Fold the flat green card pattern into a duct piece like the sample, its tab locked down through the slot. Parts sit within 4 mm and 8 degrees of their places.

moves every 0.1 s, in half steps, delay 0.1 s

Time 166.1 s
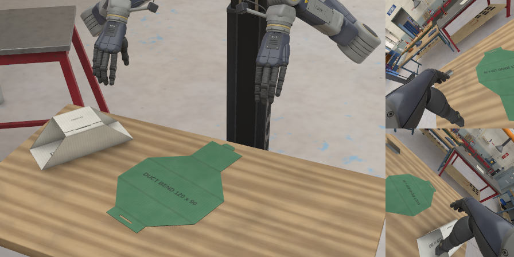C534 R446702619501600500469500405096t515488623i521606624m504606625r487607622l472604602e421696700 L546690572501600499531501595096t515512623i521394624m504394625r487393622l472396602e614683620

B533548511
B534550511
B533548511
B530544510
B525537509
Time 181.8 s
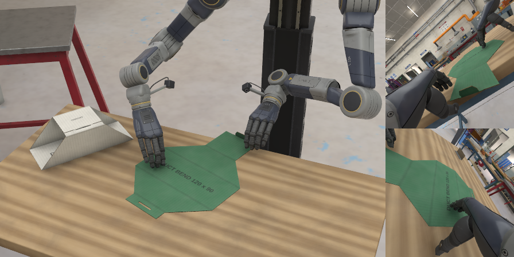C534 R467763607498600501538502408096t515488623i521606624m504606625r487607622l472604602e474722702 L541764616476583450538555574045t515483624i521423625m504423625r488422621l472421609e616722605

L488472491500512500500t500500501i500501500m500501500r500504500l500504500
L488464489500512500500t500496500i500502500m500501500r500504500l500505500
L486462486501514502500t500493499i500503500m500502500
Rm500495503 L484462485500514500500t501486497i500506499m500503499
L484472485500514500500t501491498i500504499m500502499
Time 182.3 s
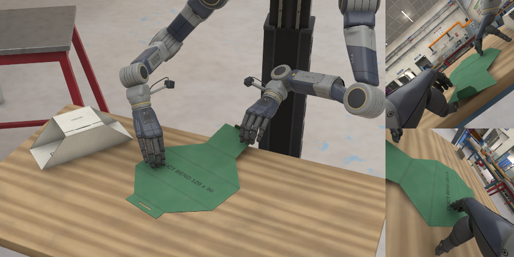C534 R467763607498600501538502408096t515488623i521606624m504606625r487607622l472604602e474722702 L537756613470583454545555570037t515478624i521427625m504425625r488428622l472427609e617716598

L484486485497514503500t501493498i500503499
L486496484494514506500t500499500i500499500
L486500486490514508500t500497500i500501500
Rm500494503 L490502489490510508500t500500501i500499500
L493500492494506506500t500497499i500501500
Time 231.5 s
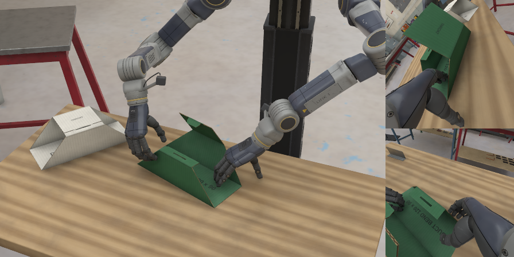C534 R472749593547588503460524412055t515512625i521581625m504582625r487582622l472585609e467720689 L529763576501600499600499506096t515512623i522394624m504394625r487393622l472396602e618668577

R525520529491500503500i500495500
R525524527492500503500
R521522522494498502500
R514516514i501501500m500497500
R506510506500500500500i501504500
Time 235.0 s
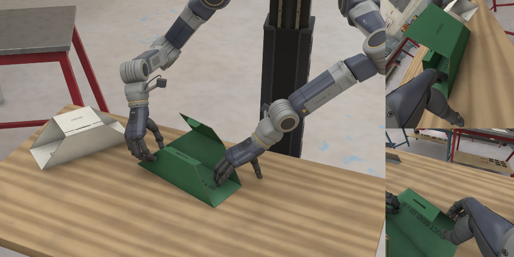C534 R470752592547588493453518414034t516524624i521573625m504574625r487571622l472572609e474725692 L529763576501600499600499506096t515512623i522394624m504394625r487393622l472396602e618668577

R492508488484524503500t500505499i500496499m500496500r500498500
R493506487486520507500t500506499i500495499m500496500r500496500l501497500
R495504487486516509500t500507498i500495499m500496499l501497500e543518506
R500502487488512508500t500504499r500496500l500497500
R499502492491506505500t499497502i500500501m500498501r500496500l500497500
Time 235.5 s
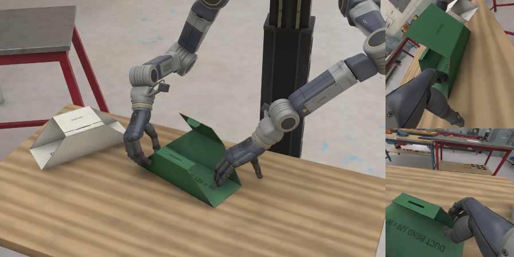C534 R467754588540587471435505424021t516532623i521567624m504568625r487566622l473568609e487731694 L529763576501600499600499506096t515512623i522394624m504393626r487393622l472396602e618668577

Rt499497502i500499501m500497501l500497500 Lm498502501
Rt499499502i500498501m500497501
Rt500502500i500496500m500495500 Lm498503501
Rt500504500i500495500m500495500r500494500l500495500
Rt500505500i500495500m500495500
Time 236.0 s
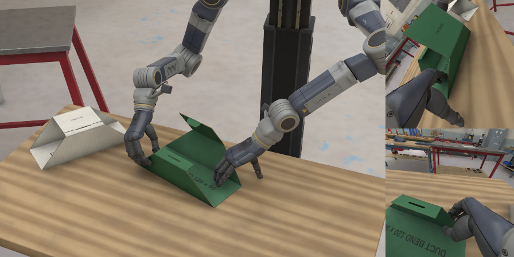C534 R467755587537587467433500425018t515531624i521564625m504563625r487562622l472564609e490733694 L529763576501600499600499506096t515512623i522394624m504393625r487393622l472396602e618668577

Ri501500500m500495500r500494499l500495500
Rt500504500i500502500m500495500r500500499l500495500
Rt500504500m500494500l500495500
Rt500505500i500501500m500499500l500495500
Rt500504500
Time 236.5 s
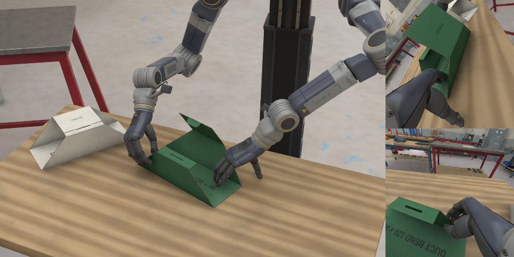C534 R467755587537587467433500425007t515537624i521562626m504556626r487558621l472556609e490733694 L529763576501600500600499506096t515512623i522394624m504394625r487393622l472396602e618668577

Rt500505500m500501499
Rt500504498i500497499m500496499l500501500 Lm498503503
Rt501508496i500494498m500494498r500499500
Rt501513494i500492497m500493497
Rt501512495r501498500
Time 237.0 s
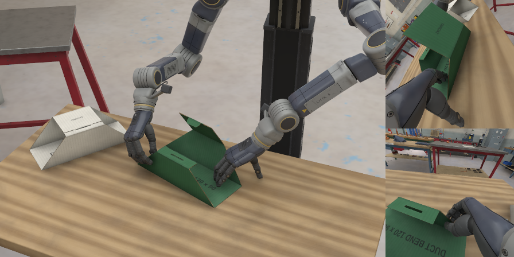C534 R467755587537587467433500425000t515542624i521559624m504556626r487558621l472554609e490733694 L529763576501600499600499506096t515512623i522394624m504394625r487393622l472396602e618668577

Rm501493497
Rt501510496i499497500
Rr500498499
hold
hold
Lm498502502
hold
hold
hold
hold
Ri500496498m500492496r500499500 Lm498502501
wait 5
Lm497503503
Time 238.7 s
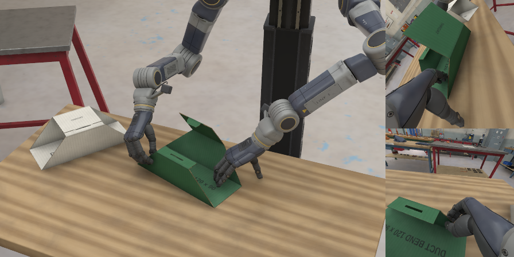C534 R467755587537587467434500425000t515543623i521556624m504556626r488557622l472555609e490733694 L529763576501600500600499506096t515512623i522394624m504394625r487393622l472396602e618668577

hold
hold
hold
hold
Rt501509497i500497499r500498499
hold
hold
hold
hold
hold
hold
hold
hold
hold
hold
hold
hold
Lm498502502
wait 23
R503502501
Rt501509497i500496499m500491496 L509520501t500499500m497503501
R503504503 L508510499
L508494497t500498501i499502501m498505502r500502500l500501501
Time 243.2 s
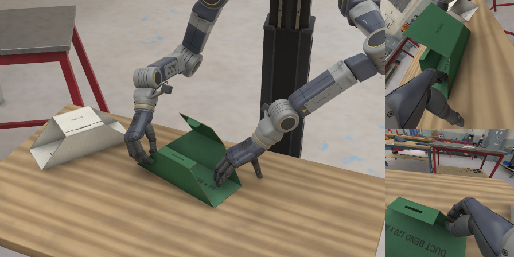C534 R467755587537587467434500425000t515543623i521556624m503555625r487556621l472555609e491733694 L529763576501600500600499506096t515512623i522394624m504393625r487393622l472396602e618668577

R503504503 L506472494502502489500m498507502
Re504502501 L504452492502500493500i500502501m499507501r500502500e502466499
L501446496499494498500m501500499e498452501
L499454496497488499500t500499500i500501500m502499498r500501500l500501501
L498458494498478501500m502498499r500501500e485444505
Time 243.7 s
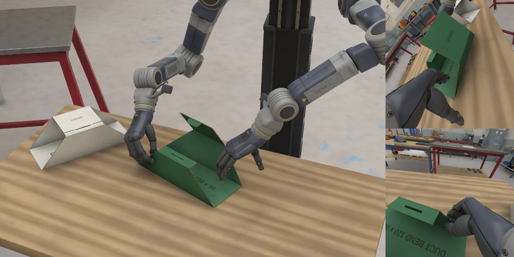C534 R467755587537587467434500425000t515542624i521555624m503555625r488556621l472555609e492733695 L530754574506600500599494508096t515510624i521397625m502399626r487396622l472397603e619661577

L497460492497470503500t500497501r500502500e484444508
L498464494495466504500t500499500e492460507
L497468497495462504500t500498500i500501500m500501500l499500500e501480504
L496468495495462504500r500501500l499500500e503492501
L495466493494464506500t500499500m501500500r500501500e504498501
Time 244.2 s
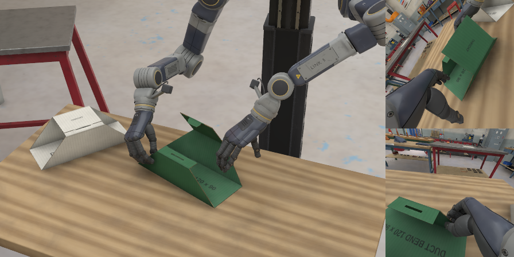C534 R467755587537587467434500425000t515542624i521555624m503555625r488556621l472555609e492733695 L528744572503600498593498538094t515507624i521399625m504398625r488398622l472400605e616648579

L496468495494470506500m500501500l500499500
L497470499494476508500i500501500m500502500r500501500
L496472501493484515500r500501500
L496474506492492524500t500498500m499500500r500502500l501500500
L491476512492496531500t500499500i500501500m500501500r500501500l500501500
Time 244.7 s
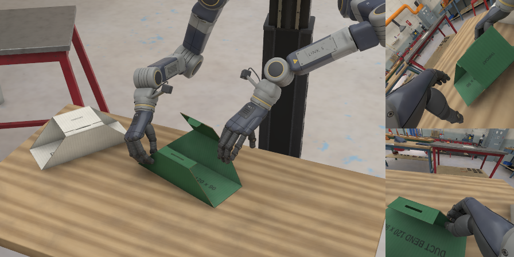C534 R467755587537587467434500425000t515542624i521555624m503555625r488556621l472555609e492733695 L526735571494599491582510557091t515506624i521400625m504400625r488399622l472400605e619649579

L487478517491498535500t500498500r500501500
L484480521491500535500t499500500m500502500
L480482522491500535500r500501500e537592508
L473486526491502533500m500501500e524592513
L468488529490502527500
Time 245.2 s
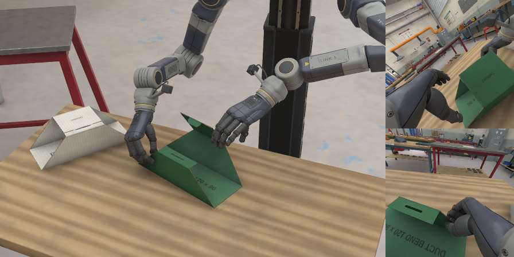C534 R467755587537587467434500425000t515542624i521555624m503555625r488556621l472555609e492733695 L521729575463591484573540556089t515505624i521401625m504401625r488401622l472401605e632670579

L460494536495502517500
L449500542498502507500t501499500
L435504549e423524498
L428506553e409520501
L439506543e423514504
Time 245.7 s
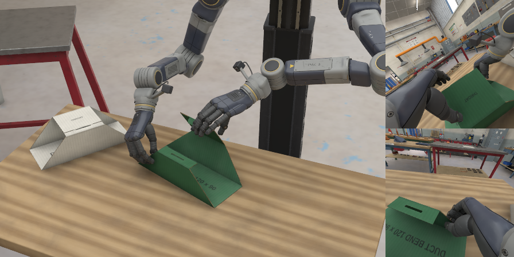C534 R467755587537587467433500425000t515542624i521555624m503555625r488556621l472555609e492733695 L506728586453586482569549554088t515504624i521401625m504402625r488401622l472401605e623685581

L456506526e445512507
L472506504501500497500e467502503
L481506488e478490499
L482502479503500497500e484484497
L482504479504500494500e482484498
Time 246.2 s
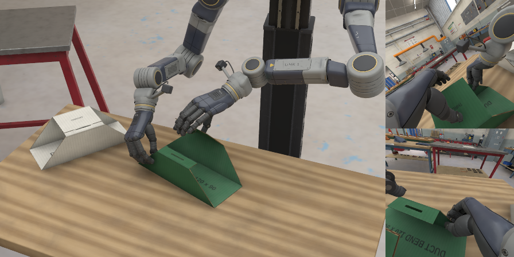C534 R467755587537587467434500425000t515542624i521555624m503555625r488555621l472555609e492733695 L495730589455587482570547554088t515504624i521401625m504402625r488401622l472401605e609686581

L484506480504500494500e484482497
L486506486505500496500t499500500
L489506487505500496500
L492506488502500495500
Rt500510496i500496498l501499500 L492506490502500495500t499500501
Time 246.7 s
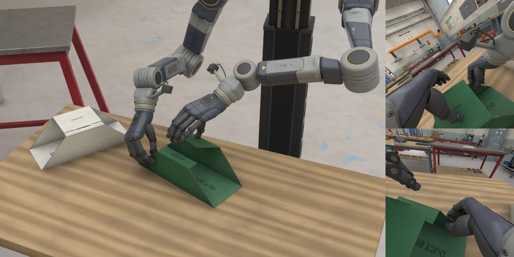C534 R467755587537587467434500425000t515542624i521555624m503555625r488555621l472555609e492733695 L491732584460590486572541556088t515505624i521401625m504402625r488401622l472401605e605682581

L493506492503500497500
L495508491503500497500
L495508493
R501504502
L501502502500500500500
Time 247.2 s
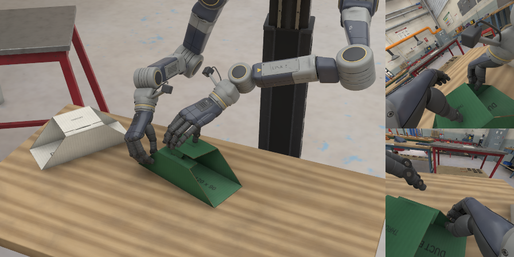C534 R467755587537587467434500425000t515543623i521555623m503554625r488555621l473554609e492733695 L489735582463592489573537557088t515505625i521401625m504402625r488401622l472401605e602680581

L503500501t500500499
hold
L502498499500500500500
hold
hold
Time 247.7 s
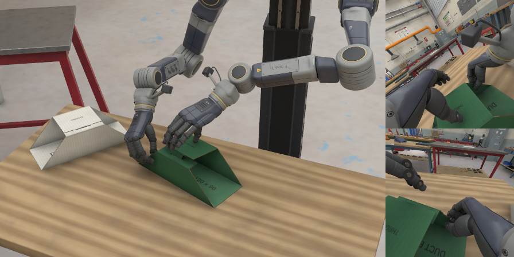C534 R467755587537587467434500425000t515543623i521555623m503554625r488555621l473554609e492733695 L489735582463592489574536557089t515505624i521401625m504402625r488401622l472401605e602680581

hold
R503504503 L504500505t501499500
R504504505m502491496 L506500506
L506500506
hold
hold
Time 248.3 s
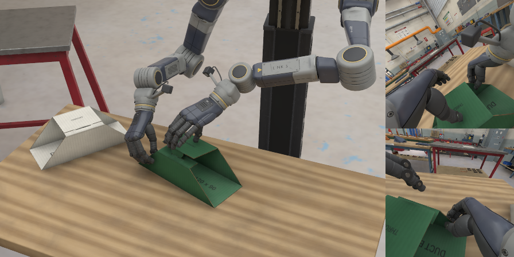C534 R467755587537587467433500425000t515543623i521555623m505555625r488555621l473554609e492733695 L490735582463592489573536557087t515504624i521401625m504402625r488401622l472401605e602680581

hold
hold
L503498503
hold
L503498503t500501501
hold
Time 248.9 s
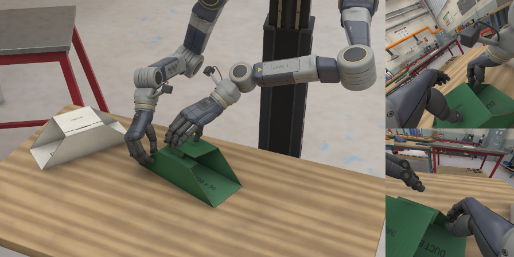C534 R467755587537587467433500425000t516542623i521555623m505554625r488555621l473554609e492733695 L490735583463592489574536557088t515504624i521401625m504402625r488401622l472401605e602680581

hold
hold
L501500497
L499500498t500500499
L499500498t499500499
